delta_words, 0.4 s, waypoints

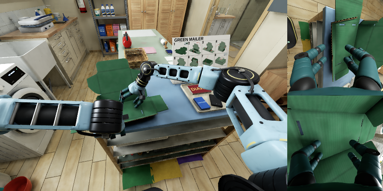R -81 436 399, -49 86 -14, -83 -51 -24, 69, tips 19 -43 131, 19 42 131, -19 43 131, -19 -43 131. L -113 390 247, -15 86 49, -25 -51 82, 46, tips 18 31 131, 19 -31 131, -19 -31 131, -19 31 131. Base. Camera 1355, 0 69 72, 100 0 0

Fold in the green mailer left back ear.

R right 1 down 14 tipnear 1 tipleft 1 open 14t501486498i500501500m500500500r500484498 L down 7 away 5 tipaway 1 close 2t500498500i500502500m500502500r500497500 B500500500
